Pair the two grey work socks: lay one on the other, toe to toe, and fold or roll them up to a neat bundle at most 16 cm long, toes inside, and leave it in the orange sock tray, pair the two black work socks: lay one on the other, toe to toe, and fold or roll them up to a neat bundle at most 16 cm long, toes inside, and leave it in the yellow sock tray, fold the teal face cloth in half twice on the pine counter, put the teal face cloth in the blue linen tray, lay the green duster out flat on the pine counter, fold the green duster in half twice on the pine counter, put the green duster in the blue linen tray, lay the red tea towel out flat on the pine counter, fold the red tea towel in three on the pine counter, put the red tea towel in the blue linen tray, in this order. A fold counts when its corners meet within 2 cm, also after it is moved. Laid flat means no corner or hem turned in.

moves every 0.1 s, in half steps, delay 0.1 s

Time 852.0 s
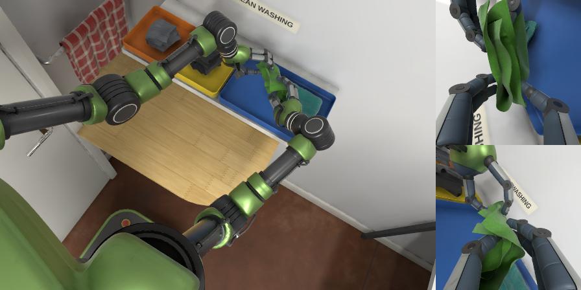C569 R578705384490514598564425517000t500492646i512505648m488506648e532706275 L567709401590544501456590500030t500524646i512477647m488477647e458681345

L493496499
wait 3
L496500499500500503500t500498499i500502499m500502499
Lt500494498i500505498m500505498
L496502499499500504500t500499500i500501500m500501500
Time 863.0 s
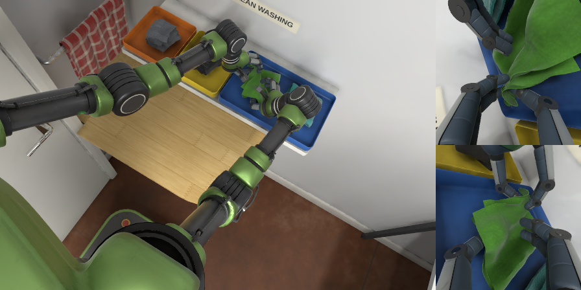C569 R567729391481559579560443556041t500471646i512529647m488529647e534698290 L564726410573564524439577480000t500506642i512493645m488493645e465671347

R494494495498488496500t500496500i500503500m500503500
R492492494497486495500t500494500i500504500m500504500
R492492494497484495500
R491494492497484495500t500493500i500505500m500505500
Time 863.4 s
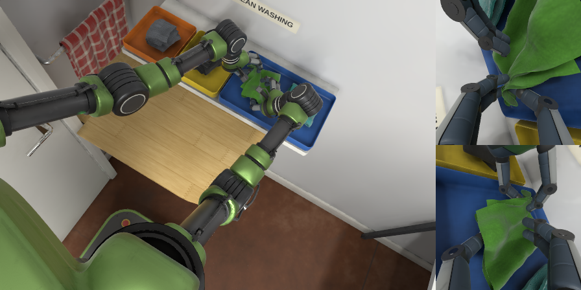C569 R566728390478560577555443561049t500466645i512532647m488532647e535696291 L564726410573564524439577480000t500506642i512493645m488493645e465670347

R492494491497484495500t500494500
Rt500494500
Rm500501500
R495498496
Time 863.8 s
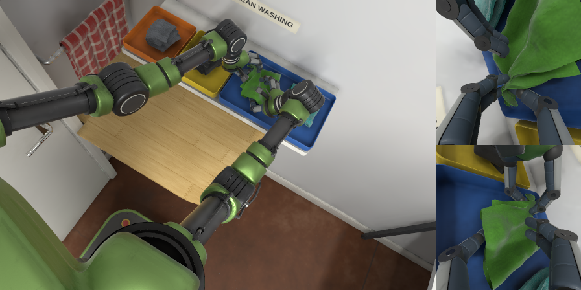C569 R566727389474562574550442565056t500462645i512536647m488536647e535695292 L564726410573564524439577480000t500506642i512493645m488493645e465670347

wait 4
L494496495
hold
Rt500498500
hold
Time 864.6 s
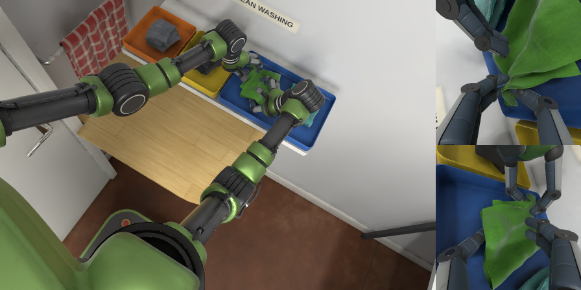C569 R566727389474562574549443565056t500462645i512536647m488536647e535695292 L563726410573564524439577480000t500506642i512493645m488493645e465671347

hold
R497494497503500505500t500498501 L494498498
R498490496508498512500
R499486494512498517500
R501482493513498519500t500501500
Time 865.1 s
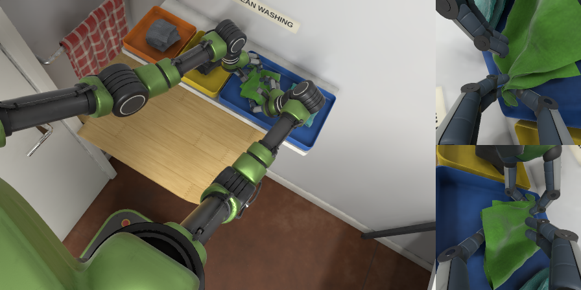C569 R566727389472560575551443565057t500461646i512536647m488536647e536695291 L563726410573564524439577480000t500506642i512493645m488493645e465671347

R502482491513500519500
R502482491512502517500
R499482492507504516500t500501500
R499482492506506515500
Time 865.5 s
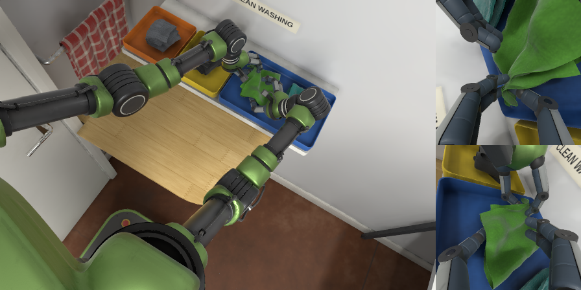C569 R566724388466551579557444561057t500462646i512536647m488536647e538695289 L563726410573564524439577480000t500506642i512493645m488493645e465671347

R498484490507506513500
R496484489507506513500
R496486489507506511500
R497486487505508509500
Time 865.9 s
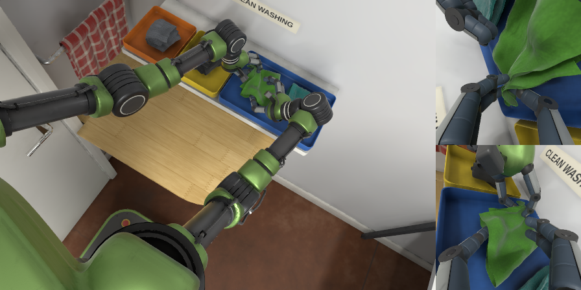C569 R566722387465546582563447557056t500462646i512536647m488536647e538697287 L563726410573564524439577480000t500506642i512493645m488493645e464671347

R496488486504508508500
R494488485505510507500
R493486484505510507500
R493488484503510505500
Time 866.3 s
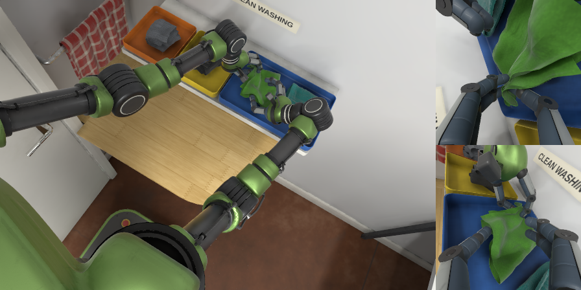C569 R567720385467542584568448553056t500462646i512536647m488536647e537699284 L563726410573564524439577480000t500506642i512493645m488493645e464671347

R492488481503508505500
R492490481503508505500
R491492480503508505500
R491492480503510505500
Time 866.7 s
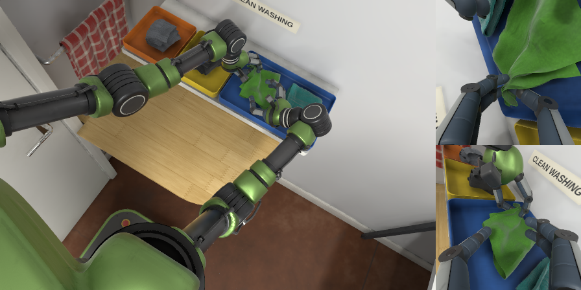C569 R566719382470540587572450548056t500462646i512536647m488536647e535702281 L563726410573564524439577480000t500506642i512493645m488493645e465671347

R492492478505510504500
R492494478505510504500
R493494484
hold
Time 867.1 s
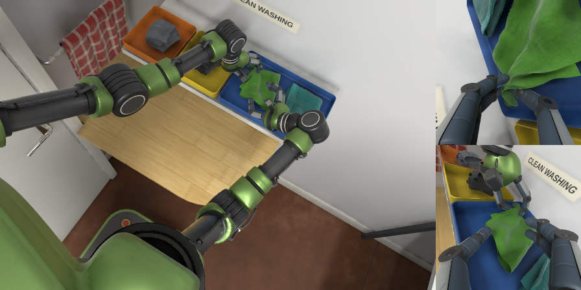C569 R565718380473538589575450544056t500462646i512536647m488536647e533705278 L563726410573564524439577480000t500506642i512493645m488493645e465671347

hold
hold
hold
L497496497500496500500t500494498i500506498m500507498
L498496499500494500500t500495498i500505498m500505498
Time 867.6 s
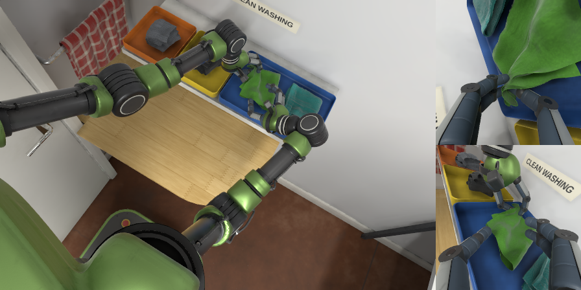C569 R565717379474537589576451542056t500462646i512536647m488536647e532706277 L563726410573564524439577480000t500506642i512493645m488493645e465671347

L498494499500492500500t500498500i500502499m500503499
L499494502500490500500t500505501i500496500m500497500
L499494502500490500500t500509503i500492501m500493501
L499496502500490500500t500509503m500493501
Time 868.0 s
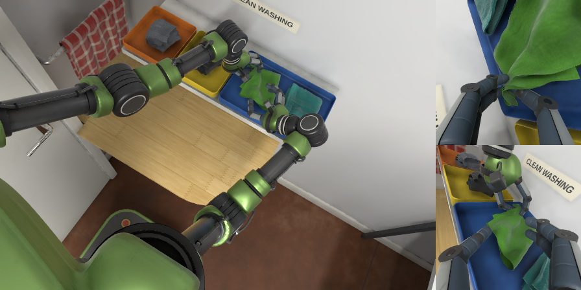C569 R565717379474537589576451542056t500462646i512536647m488536647e532706277 L564726410572564527440577477000t500509643i512491645m488491646e465670346

L499496502500490500500t500509502i500492501m500492501
L497496500500490500500t500505500
L496496502498488499500t500505500i500495500m500495500
L496496502498486499500m500496500
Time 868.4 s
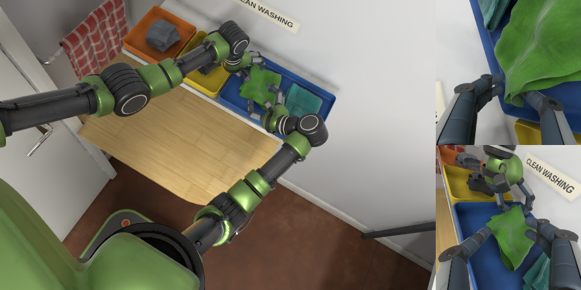C569 R565717379474537589576451542056t500462646i512536647m488536647e532706277 L564725411570565531441576474018t500518645i512483646m488483647e466670346

L495498503495482496500t500504500i500496500m500496500
L492498504493478497500t500504500i500496500m500496500
L491500505491474495500i500496500m500496500
L489502507488474496500t500504500i500496500m500496500
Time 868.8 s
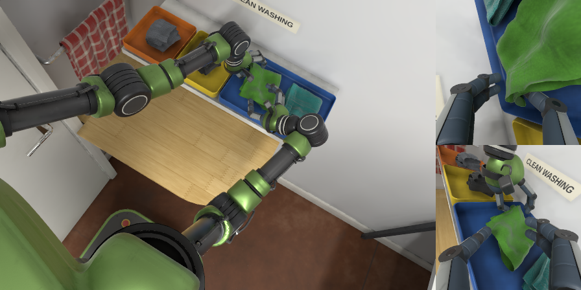C569 R565717379474537589576451542056t500462646i512536647m488536647e532706277 L564725412567564536445576466027t500523646i512478646m488479647e466669346

L488502508489474494500m500497500
L488500508489474494500t500504500i500496500m500496500
L487500507491472495500
L487500507490472497500i500498500m500498500
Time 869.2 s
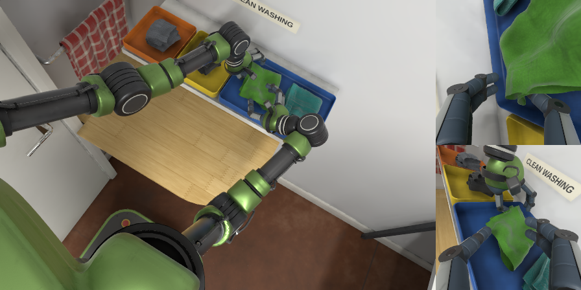C569 R565717379474537589576451542056t500462646i512536647m488536647e532706277 L563726414564565542453575454036t500527646i512474646m488474647e466669346

L485500506490472497500
L483498505491472498500t500503500i500497500m500497500
L483498505491472498500
L483496505490472500500
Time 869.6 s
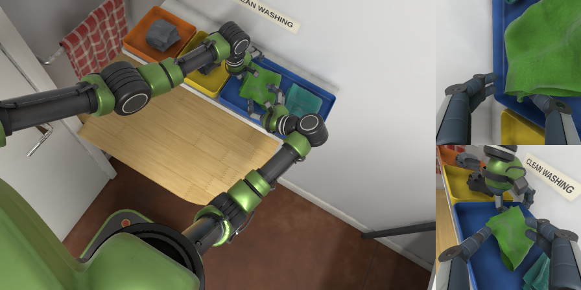C569 R565717379474537589576451542056t500462646i512536647m488536647e532706277 L561726415558566548462573444040t500529646i512472646m488472647e466669346

L483496505493474499500
L482496506493476499500
L481494505496478499500
L481492505498480499500
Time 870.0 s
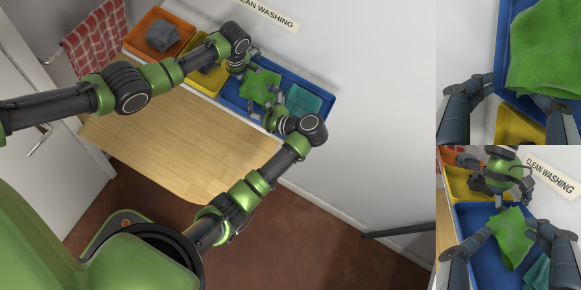C569 R565717379474537589576451542056t500462646i512536647m488536647e532706277 L560726417551568552471571436043t500531646i512470646m488470647e467668346

L482488503500480500500
L482486503500482500500
L486488501500486500500
hold
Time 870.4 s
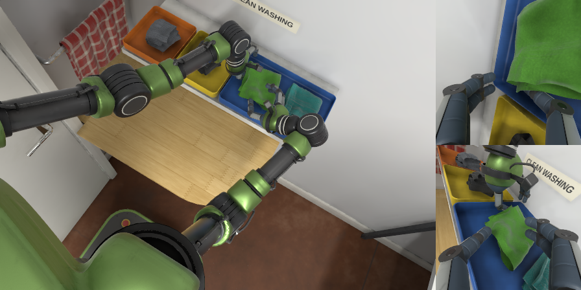C569 R565717379474537589576451542056t500462646i512536647m488536647e532706277 L558725418546569557477571433043t500531646i512470646m488470647e466670346

hold
hold
hold
L493488499500498500500
L490480500500496500500
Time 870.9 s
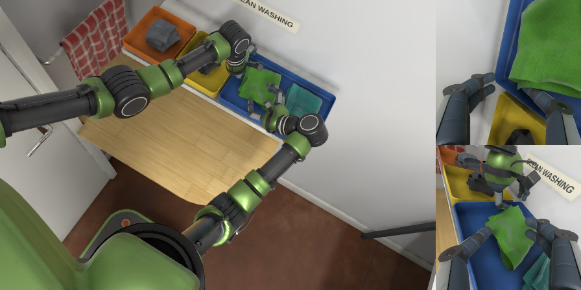C569 R565717379474537589576451542056t500462646i512536647m488536647e532706277 L557725418544569558479571432043t500531646i512470646m488470647e466670345

L484474500501494498500
L482474500
L480476502503496500500
L480476502
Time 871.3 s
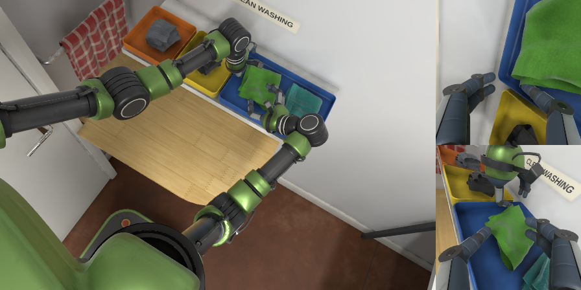C569 R565717379474537589576451542056t500462646i512536647m488536647e532706277 L556722418543568559481571432043t500531646i512470646m488470647e465672345

L479476501503500500500
L477478500503502500500
L476478501506504499500
L476476498506506499500
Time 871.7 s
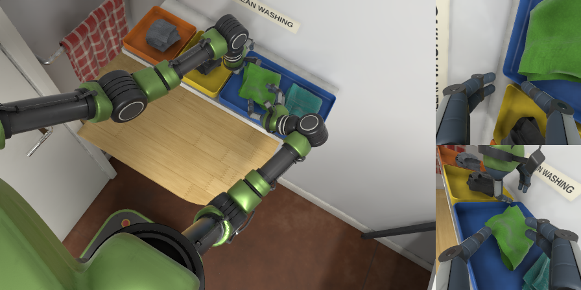C569 R565717379474537589576451542056t500462646i512536647m488536647e532706277 L553718419542568560481572433043t500531646i512470646m488470647e463675344

L476478498507508501500
L478478495506508502500
L479480494507508503500
L482480490507508503500
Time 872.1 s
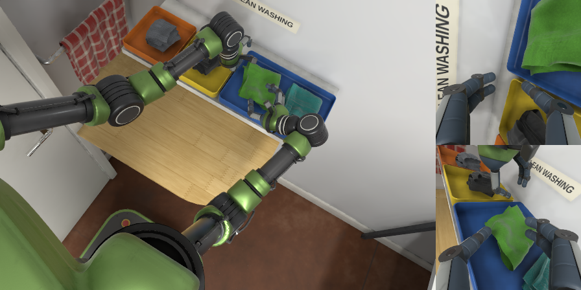C569 R565717379474537589576451542056t500462646i512536647m488536647e532706277 L550715419544566561479574436043t500531646i512470646m488470647e461679343

L484480487507508503500
L485480483506508505500
L485482483508508506500
L484480482508508506500
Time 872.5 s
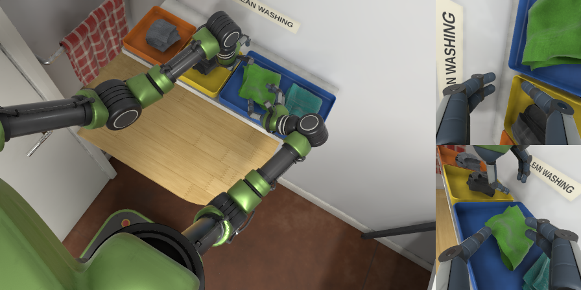C569 R565717379474537589576451542056t500462646i512536647m488536647e532706277 L548712417546564561474576440043t500531646i512470646m488470647e459682342

L485482480508510506500
L484482479508510506500
L485484477509510505500
L483484476509508505500
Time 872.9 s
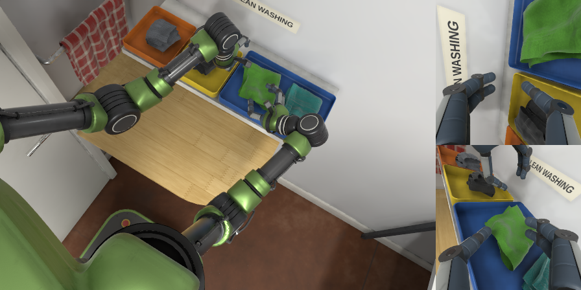C569 R565717379474537589576451542056t500462646i512536647m488536647e532706277 L546710414546564562469577444043t500531646i512470646m488470647e458685340

L483484473509508505500
L483484473506508505500
L486488479505506504500
hold
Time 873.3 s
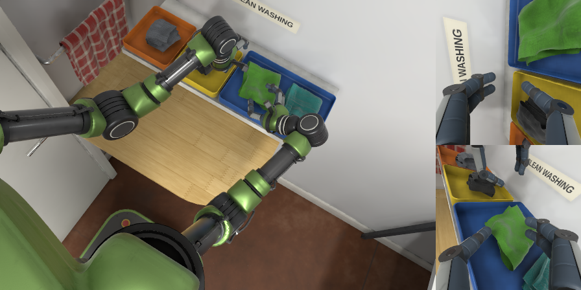C569 R565717379474537589576451542056t500462646i512536647m488536647e532706277 L544707410548562562464579450043t500531646i512470646m488470647e457689337

hold
hold
hold
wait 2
L500498500
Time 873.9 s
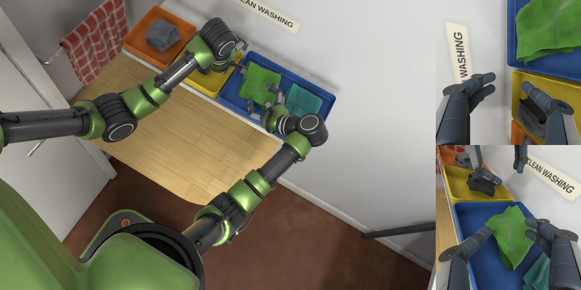C569 R565717379474537589576451542056t500462646i512536647m488536647e532706277 L543707409548562562462579451043t500531646i512470646m488470647e457689336

hold
hold
L497498500
hold
hold
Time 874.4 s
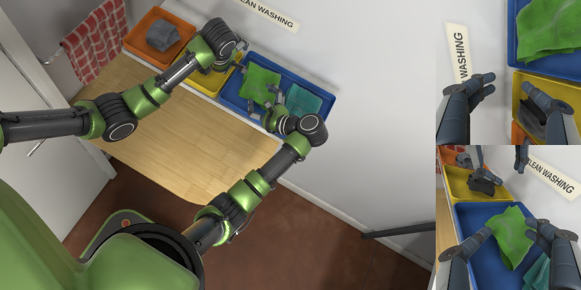C569 R565717379474537589576451542056t500462646i512536647m488536647e532706277 L544707410548562562462579451043t500531646i512470646m488470647e457689336

L492498494501502498500t500501500i500499500m500499500
L489498486
L483498473503504497500
L478498464503506497500
L473498454505510497500
